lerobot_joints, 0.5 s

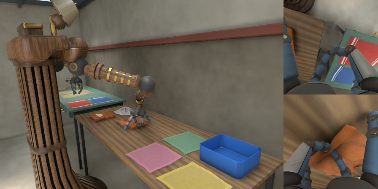R joints 50 76 -116 107 72 -62 -25, 591 -171 20, 1 17 -99, 6 98 17, 1, tips 0 -13 172, 132 0 169, 0 7 168, -131 0 169. L joints 105 108 -111 120 97 -63 -23, 382 639 239, 0 0 -100, -83 56 0, 16, tips 0 18 179, 146 0 157, 0 -18 179, -146 0 158. Torso joints 381. Base. Camera -379 -1419 649, 62 75 -22, 77 -64 -4
{"right_j1.pos": 50.2, "right_j2.pos": 75.6, "right_j3.pos": -115.8, "right_j4.pos": 106.7, "right_j5.pos": 71.9, "right_j6.pos": -61.9, "right_j7.pos": -24.5, "right_grip.pos": 1, "right_thumb_x.pos": 0.0, "right_thumb_y.pos": -13.3, "right_thumb_z.pos": 171.6, "right_index_x.pos": 132.0, "right_index_y.pos": -0.1, "right_index_z.pos": 168.6, "right_middle_x.pos": -0.2, "right_middle_y.pos": 7.3, "right_middle_z.pos": 167.7, "right_ring_x.pos": -130.9, "right_ring_y.pos": 0.0, "right_ring_z.pos": 169.5, "left_j1.pos": 104.7, "left_j2.pos": 108.4, "left_j3.pos": -111.2, "left_j4.pos": 120.2, "left_j5.pos": 96.5, "left_j6.pos": -62.6, "left_j7.pos": -23.3, "left_grip.pos": 8, "left_thumb_x.pos": 0.0, "left_thumb_y.pos": 17.7, "left_thumb_z.pos": 178.8, "left_index_x.pos": 146.4, "left_index_y.pos": 0.0, "left_index_z.pos": 157.2, "left_middle_x.pos": 0.0, "left_middle_y.pos": -17.8, "left_middle_z.pos": 178.9, "left_ring_x.pos": -146.0, "left_ring_y.pos": 0.0, "left_ring_z.pos": 157.5, "t1.pos": 380.9, "forward.pos": 0.0, "left.pos": 0.0, "turn_left.pos": 0.0}

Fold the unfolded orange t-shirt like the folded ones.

{"right_j1.pos": 52.2, "right_j2.pos": 74.3, "right_j3.pos": -115.4, "right_j4.pos": 106.7, "right_j5.pos": 73.1, "right_j6.pos": -59.4, "right_j7.pos": -27.5, "right_grip.pos": 0, "right_thumb_x.pos": 0.0, "right_thumb_y.pos": 0.8, "right_thumb_z.pos": 167.5, "right_index_x.pos": 119.2, "right_index_y.pos": -0.1, "right_index_z.pos": 175.4, "right_middle_x.pos": -0.3, "right_middle_y.pos": -7.7, "right_middle_z.pos": 162.8, "right_ring_x.pos": -119.6, "right_ring_y.pos": 0.0, "right_ring_z.pos": 176.1, "left_j1.pos": 104.7, "left_j2.pos": 108.4, "left_j3.pos": -111.2, "left_j4.pos": 120.2, "left_j5.pos": 96.5, "left_j6.pos": -62.6, "left_j7.pos": -23.2, "left_grip.pos": 8, "left_thumb_x.pos": 0.0, "left_thumb_y.pos": 17.9, "left_thumb_z.pos": 178.9, "left_index_x.pos": 146.5, "left_index_y.pos": 0.0, "left_index_z.pos": 157.4, "left_middle_x.pos": 0.0, "left_middle_y.pos": -17.7, "left_middle_z.pos": 179.2, "left_ring_x.pos": -146.1, "left_ring_y.pos": 0.0, "left_ring_z.pos": 157.3, "t1.pos": 380.9, "forward.pos": 0.0, "left.pos": 0.0, "turn_left.pos": 0.0}
